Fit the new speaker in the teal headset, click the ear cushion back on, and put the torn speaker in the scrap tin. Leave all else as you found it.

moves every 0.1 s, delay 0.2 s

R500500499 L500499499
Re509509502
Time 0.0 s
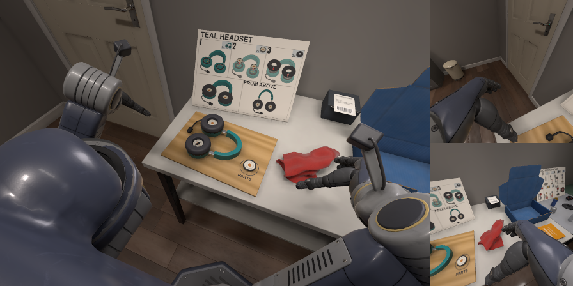C551 R558591305469581550588504548096t515488623i521606624m504606625r487607622l472604602e499602246 L440593361527585545589496455096t515512623i521394624m504394625r487393622l472396602e412608294

R501499498e522521505
Re531526506
Re533525505
R500500499e533522505
Re533519504
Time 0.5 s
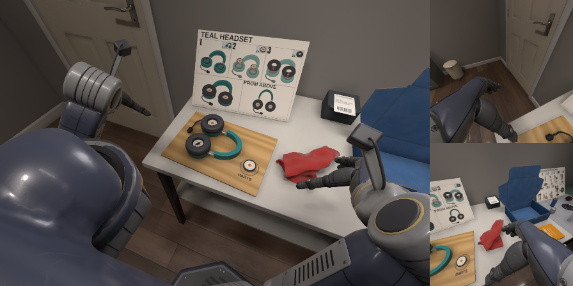C551 R558591305470581550588504548096t515488623i521606624m504606625r487607622l472604602e511612248 L440593361527585545589496455096t515512623i521394624m504394625r487393622l472396602e412608294

Re532516504
Re531513504
Re528511503
R500500498
hold
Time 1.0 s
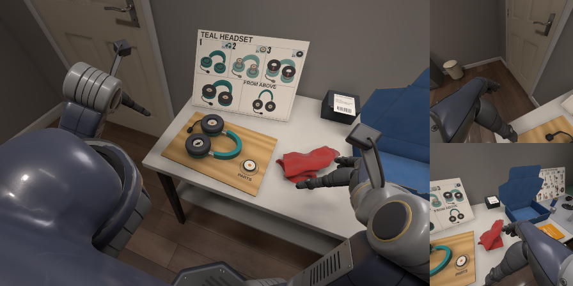C551 R558591305470581550588504548096t515488623i521606624m504606625r487607622l472604602e529621250 L440593361527585545589496455096t515512623i521394624m504394625r487393622l472396602e412608294

hold
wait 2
Lt501500500i500499500
Lt524485503i501491496m500495499r500499500
Lt552455494i502480490m500483497r499490497l499497498
Lt557426475i505465476m500470490r498480491l496495496
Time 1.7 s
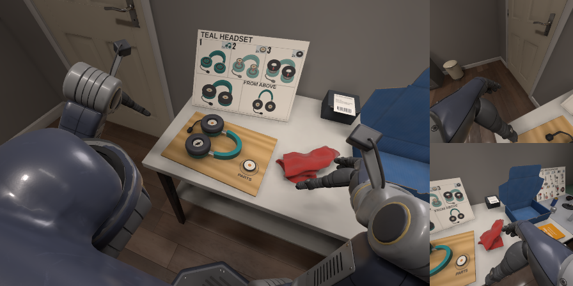C551 R558591305469581550588504548096t515488623i521606624m504606625r487607622l472604602e529621250 L440593361527585545589496455096t521509624i521393624m504393625r487393622l472396602e412608294

Lt528412456i505469475m500463481r496475486l491488490
Lt493427458i503483484m501476486r496475482l489482483
Lt480458474i501495494m501488490
Lt485484491i500501501m500494494r499496496l497496495
Lt493500502i495515514m499508506r500505504l499498498
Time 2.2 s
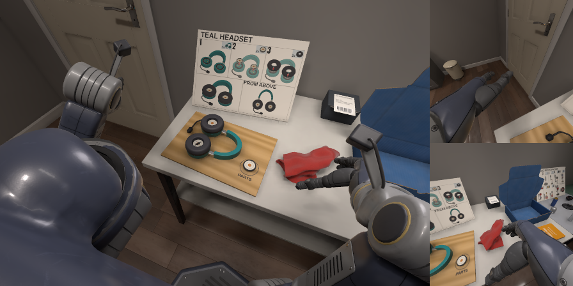C551 R558591305469581550588504548096t515488623i521606624m504606625r487607622l472604602e529621250 L440593361527585545589496455033t566403577i526358598m505352607r483360602l461380589e412608294

Lt494515510i490545528m499550520r501533518l501513510
Lt486530512i492576526m500594501r505579507l507549514
Lt475541505i496577511m502590461r507591467l515576490
Lt471540495i500549499m503552453r505561448l514564460
Lt479527493r502519459l514527458
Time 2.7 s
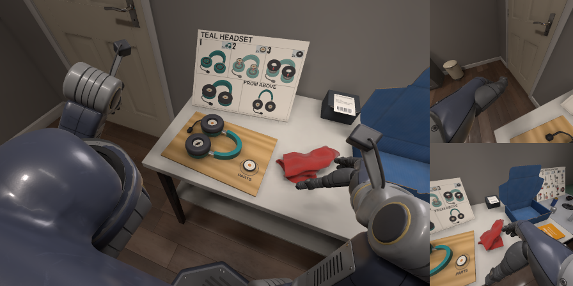C551 R558591305469581550588504548096t515488623i521606624m504606625r487607622l472604602e529621250 L440593361527585545589496455000t544426588i516430629m504443607r488441609l464435604e412608294

Lt487515497i501506498l504503477
Lt493504497m500500495r500500495l501501494
Lt496501498i500501500l500500497
Rr500497501
Ri501500500m501500500r500476499l501488505 Lt499500498
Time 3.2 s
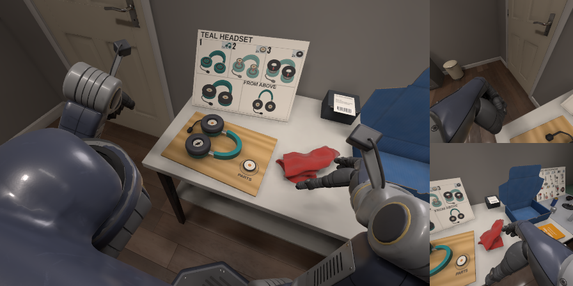C551 R558591305469581550588504548096t515488623i521606624m504606625r487607622l472604602e529621250 L440593361527585545589496455000t523456583i518453624m506456576r490460567l478462561e412608294

Ri502500500m502500500r501442481l505457504 Lt499500498
Ri502500500r502441455l507438480
Rr503463450l505451456
Rl503479459
Rr501499489l501498478
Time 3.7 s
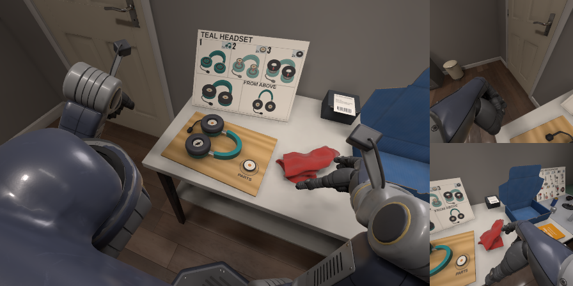C551 R558591305469581550588504548096t515488623i523606624m506606625r489541581l478540584e529621250 L440593361527585545589496455000t521456580i517452624m506456574r490460566l478462560e412608294

Rl500501492
R496498503500499499500r500500498 L503498499501502500500
R482492516498495496500r500501496l500501497e482488508 L510494501503509499500
R470487527497492494500e466478511 L515490504505515499500
R464485530497491493500r500500498e461473508 L517489505506517499500
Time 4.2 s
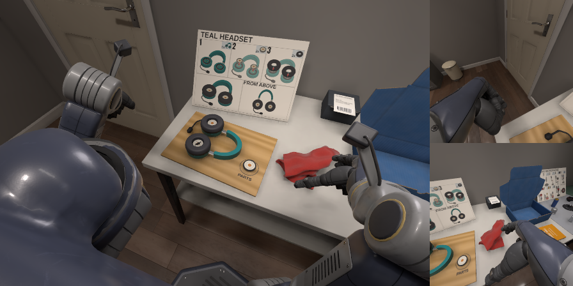C550 R554589309470583547586502551096t515488623i523606624m506606625r490540568l478539560e526619252 L442592361530584545586496450000t521456580i517452624m506456574r490460566l478462560e412608293

R463487530496490493500e465474504 L518489505507517498500
R463492529496490493500e478481503 L518489505507517498500e510511498
R463498527498490492500e490492499 L518489505506517498500e515514504
R462507524502490492500e497506490 L519490505506517499500e517513506
R461516521506490494500e502516481 L518492505506517499500e517513504
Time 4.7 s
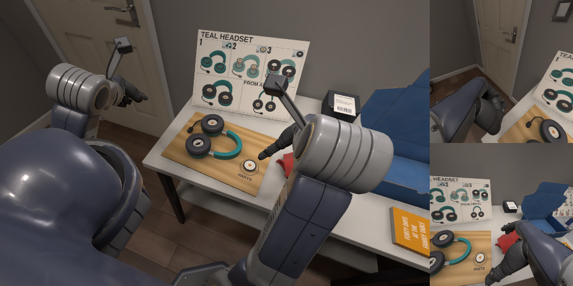C551 R534585325475590536575495566096t515488623i523606624m506606625r490540566l479539559e511607254 L453586365547578542565501424000t521456580i517452624m506456574r490460566l478462560e416612293

R463525516508491495500 L517494505506516498500e519514503
R465530512508492495500e517527475 L517495505507516498500e518513502
R467532512508492495500 L518498505507517498500e516512499
R468532515507492497500 L517501506506517498500e517512499
R468530518503494501500 L516504506506517499500e518511499
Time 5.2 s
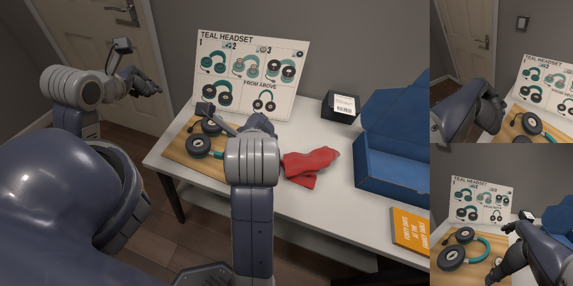C551 R514598335479588542561478576096t515488623i523606624m506606625r490540566l479539559e517619242 L463583368561572533538510408000t521456580i517452624m506456574r490460566l478462560e425619295

R470528522498496505500 L515506505506517499500e515510497
R472525527494498509500 L513507504506517498500
R473523531492499510500 L513508504506517498500
R474521533491499511500 L513510504506517498500
R479518528492500510500 L513512504506516498500
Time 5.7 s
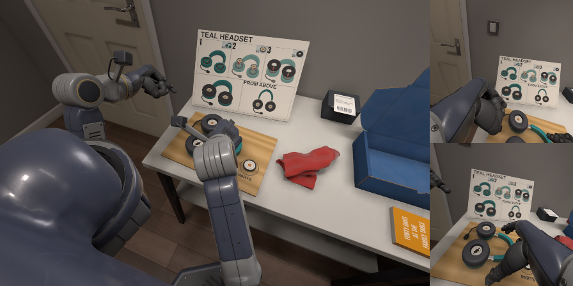C551 R496614349467587536557488582096t515488623i523606624m506606625r490540566l479539559e515616245 L472587371571568518506520402000t521456580i517452624m506456574r490460566l478462560e432623294

R489509515496500506500 L513513504506516499500
R498501503499500502500 L513514504507517499500
L513516503507517498500
L512517504506516498500
L513517505506517499500
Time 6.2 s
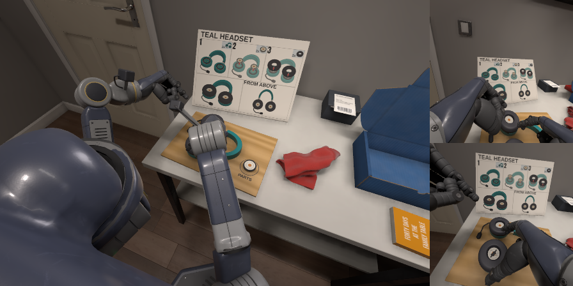C551 R490619357459586529557500582096t515488623i523606624m506606625r490540566l479539559e513611251 L479595373577564502476532408000t521456580i517452624m506456574r490460566l478462560e436625294

L513518505506517499500
L513518504506517499500e497494511
L513517504506516499500e496493513
L512517504506516499500
L513517504506517499500
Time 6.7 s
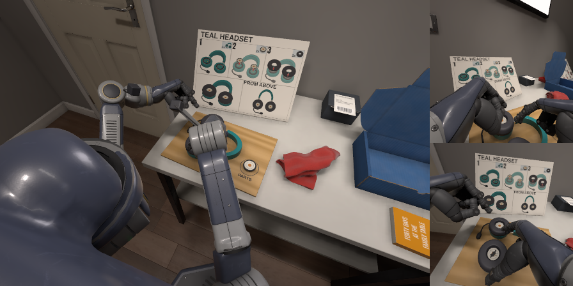C551 R490619357459586529557500582096t515488623i523606624m506606625r490540566l479539559e513611251 L486604376576563485451541423000t521456580i517452624m506456574r490460566l478462560e436624298

L514517504506517498500
L514517504506517499500
L513517504506517499500e499484524
L511515504505514499500e499485522
L506508501503507499500
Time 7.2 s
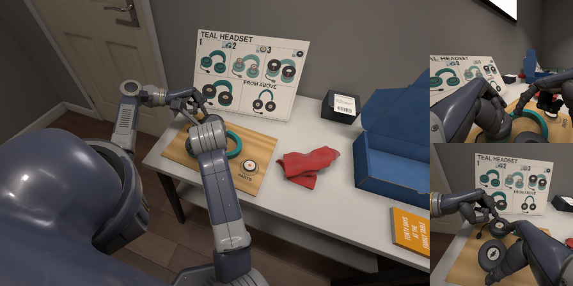C551 R490619357459586529557500582096t515488623i523606624m506606625r490540566l479539559e513611251 L494616378569564466429551451000t521456580i517452624m506456574r490460566l478462560e436617311

L502501499501502500500
hold
hold
hold
hold
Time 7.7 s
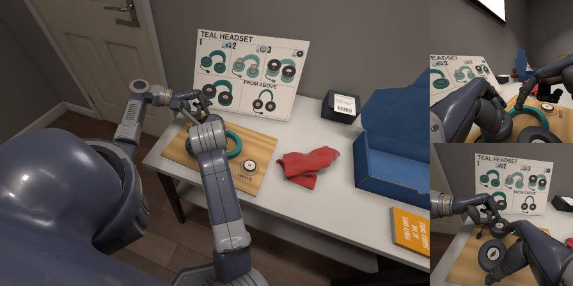C551 R490619357459586529557500582096t515488623i523606624m506606625r490540566l479539559e513611251 L495618379567564463426552457000t521456580i517452624m506456574r490460566l478462560e436614314

L501499498
L501498498
L500498498
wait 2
R497511502 L500511499
R494521505 L499522499
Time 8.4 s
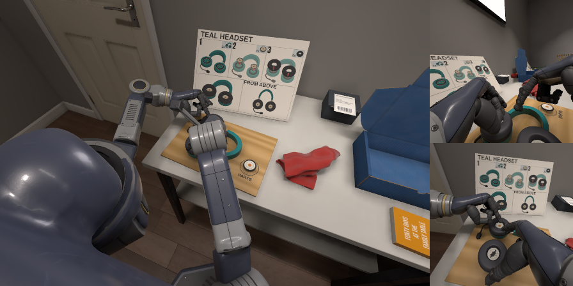C551 R490619357459586529557500582096t515488623i523606624m506606625r490540566l479539559e513611251 L495617379567564463426552457000t521456580i517452624m506456574r490460566l478462560e436615314

R496521504 L499521499
R499517501 L499515499501500500500
R500515499 L500511499
R500514499t500504501i500493501m500496500 L501509499
R501508499t500512501i500485501m500488500 L501508499
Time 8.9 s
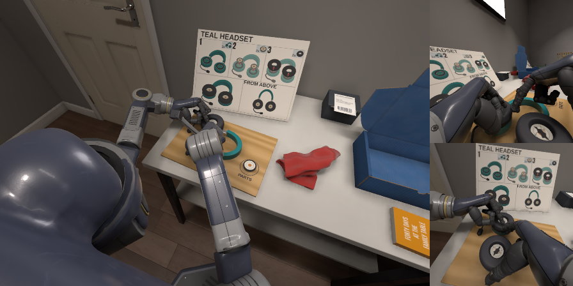C551 R488630359459586529557500582096t515488623i523606624m506606625r490540566l479539559e515613250 L495627379567564463427553457000t521456580i517452624m506456574r490460566l478462560e438616313

Rm500488500 L500508499
Rt500508500i501501500m500489500 L500512499
Rt500511502i500495501m500498500r500500499 L501515499
Rt501529502i499484502m500489500r500500497l500500498
Rt502547497i498473501m500479499 L504514500i500503499
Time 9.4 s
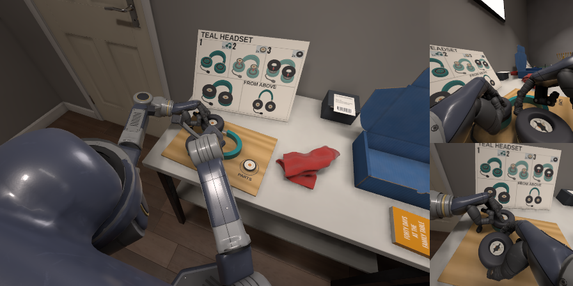C550 R489632359459586529557500582085t515497624i524598625m506597625r490540566l479539559e515614251 L494629380568563464427554458000t521456580i517450625m506456574r490460566l478462560e439616314

R500500501499500500500t502547495i498473500m500477498r500500497l501500497 Li500504499
Rt502547493i498471499m500476497r500500497 Li500505499
Rr500500497l501501498 Li499505498
R500500501r500500497l500500498
R500499501500500500500r500500497l500500498
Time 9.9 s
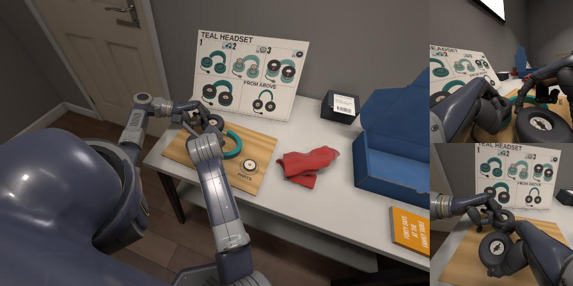C550 R488632360459587529557500582081t515500625i524596625m505596625r491540561l479540556e515613251 L494629380569563464428555458000t521456580i518449625m506456574r490460566l478462560e439616315

R500498501
R501497501r500501498l500501498
R501494501 Li500504499
R501492501
R501489500r499501499l500501498
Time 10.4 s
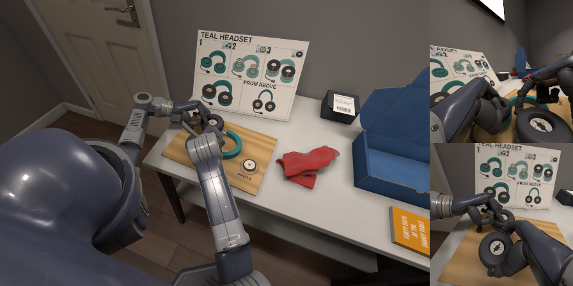C550 R488632360459587528557500582081t515500625i524596625m505596625r491540558l479540553e515613251 L494629380569563464428555458000t521456580i517451625m506456574r490460566l478462560e439616315

R501494500 Li500506498
R501494501 Li500507497
R501492501t504548494m501477498r500501499
R501487501 Li501509497
R501483502
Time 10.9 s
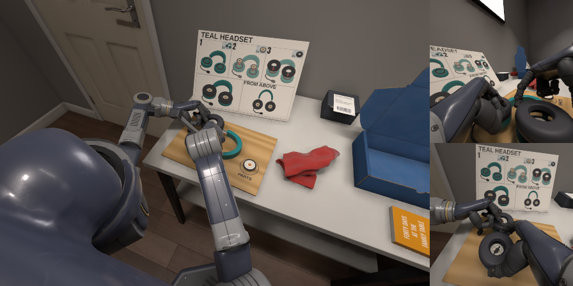C550 R488627360459587529557500582081t514500625i524595625m505596625r490541557l478542551e514612252 L494629380569563464428555458000t521456580i517449625m506456574r490460566l478462560e439616315

R501488502 Li501510496
hold
Li501510496
Li501510496
Li501508497
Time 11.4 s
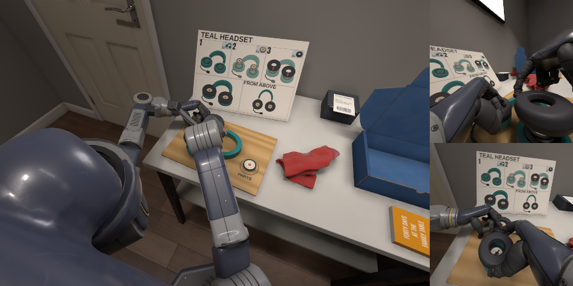C550 R488621360459587529557500582081t515500625i524595625m506596625r490542556l478542551e513610254 L494629380569563464428555458000t521456580i517449625m506456574r490460566l478462560e439616315

Li501509497
R501501502
R501502503t505548494i497473500r500501499 Li502511496
Li502512495
Li502512495
R501500501 Li502513495
hold
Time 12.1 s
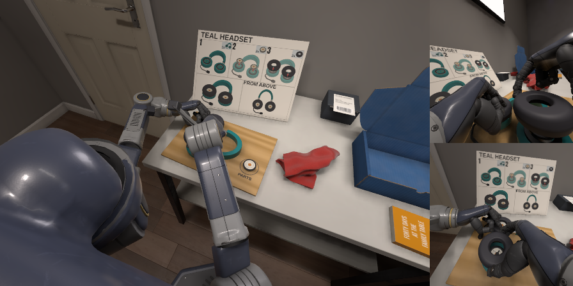C550 R488622360459587529557500582081t516500625i524595626m506595625r490543556l478542551e513610254 L494629380569563464428555458000t521456580i517450625m506456574r490460566l478462560e439616315

R509499503500498500500 L503513499
R529495508500493500500 L503510498
R546493512499489501500e514499512 L503508497
R551493513499487501500 L503507497
R550495512500486500500 L502508497i500512495
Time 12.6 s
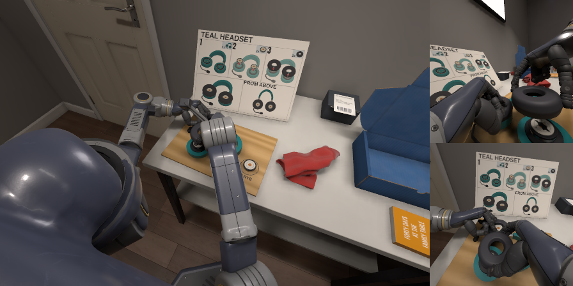C550 R499620363456587524549501587081t516500625i524595626m506595625r490543556l478542551e517610256 L494629380568563464428554457000t521456580i519452625m506456574r490460566l478462560e439616314

R550501512500487500500
R549507512499487500500
R548513513499487500500
R547517513500487500500
R546520512500486500500
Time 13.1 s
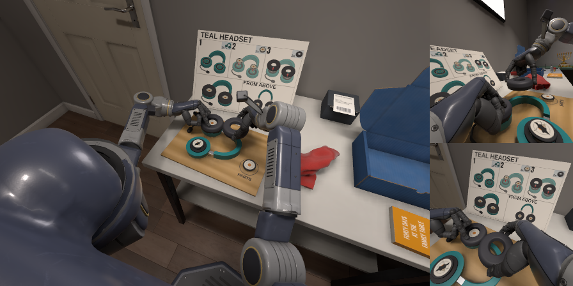C550 R526622369451587511525502597081t516500625i524595626m506595625r490543556l478542551e531607268 L494629380568564464427554458000t521456580i517452624m506456574r490460566l478462560e438616314

R540523510500488500500
R525528506500494500500
R511527502500498500500 Li501510495
R504519500
R501511500t501530499i498483501m500486499
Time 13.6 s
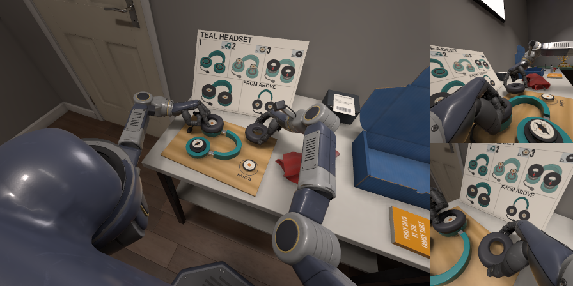C550 R543635374450586502508503600081t516500625i524595626m506595625r490543556l478542551e544603274 L494629380568564464427554458000t521456580i517452625m506456574r490460566l478462560e438616314

Rt500505500i500497500m500498500 Li502512495
Rt500499500i500501500m500501500 Li502513494
Rt500498500i500503500m500503500
Rt500498500i500504500m500503500 Li502512495
Rt500495499i500507499m500507500r500499502l500499501 Li503513494
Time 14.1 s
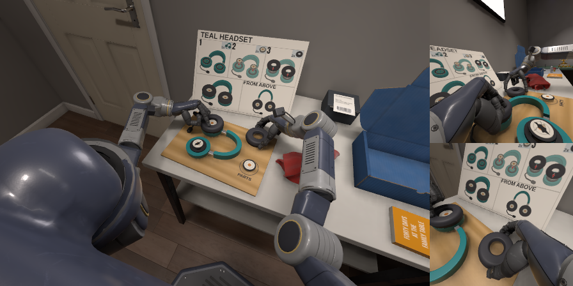C550 R544638374450587502509502600086t516497625i524598625m506597625r490543556l478542551e545604274 L494629380568563464427554458000t521456580i517451625m506456574r490460566l478462560e438616314

Rt500493499m500508500
Rt499494499i500505499r500499505l500499504 Li502513495
Rt499496499r500499504l500499504 Li503514494
Rr500499507l501499506
Rl500500503 Li502512495
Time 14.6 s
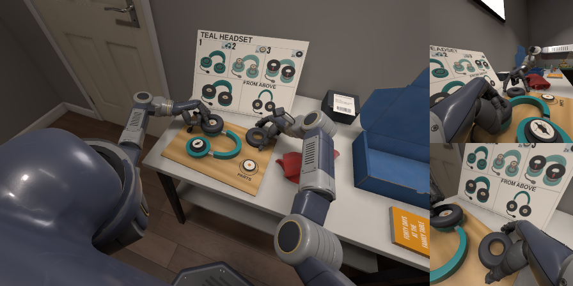C550 R544638374450587502509502600096t515489623i524606624m506606625r490541560l478540554e544604274 L494629380568563464427554458000t521456580i517452625m506456574r490460566l478462560e438616314

Rr500500504l500500503
Rl500500502
Rr500500501l501499502
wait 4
R500496500
R500486500
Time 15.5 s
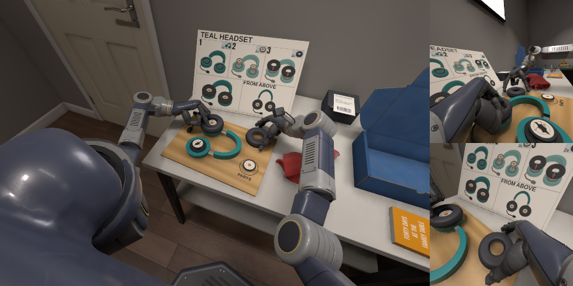C550 R544638374450587502509502600096t515488623i524606624m506606625r490540566l479539560e544604274 L494629380568564464427554458000t521456580i517452625m506456574r490460566l478462560e438616314

R500478500
R500475499
R500479499
R500489500
hold
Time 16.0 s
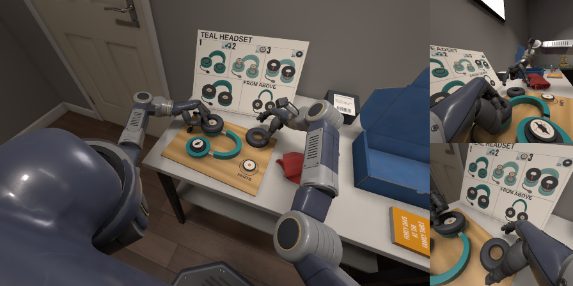C550 R544628374450587503509502600096t515488623i524606624m506606625r490540566l479539560e544601275 L494629380568564464427554458000t521456580i517452625m506456574r490460566l478462560e438616314

hold
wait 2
R500499499
hold
R499500499
hold
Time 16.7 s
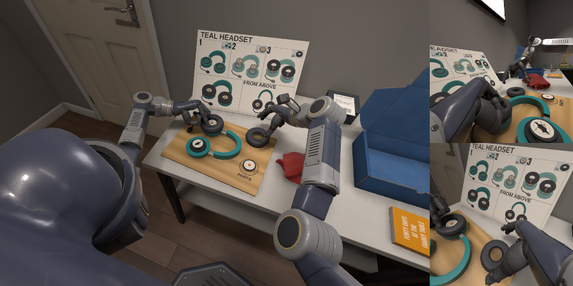C550 R544627373450587502509502600096t515488623i524606624m506606625r490540566l479539560e544601275 L494629380568564464427554458000t521456580i517452625m506456574r490460566l478462560e438616314

R500500499
hold
Li502511495
Ri499500500
Ri498500500m500489500 Li501511495
Ri495500500m499461491 Li500512494
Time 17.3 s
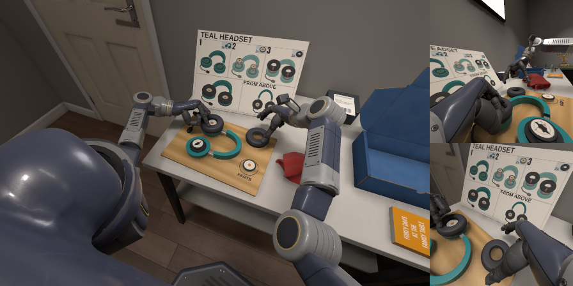C550 R544627373450587502509502600096t515488623i524606624m506606625r490540566l479539560e544601275 L494629380568564464427554457000t521456580i519452625m506456574r490460566l478462560e438616314

Ri493500500m499443468
Ri493499500m501453452 Li501511495
Rm501478461 Li501510496
Rm501495485
Rm500499494
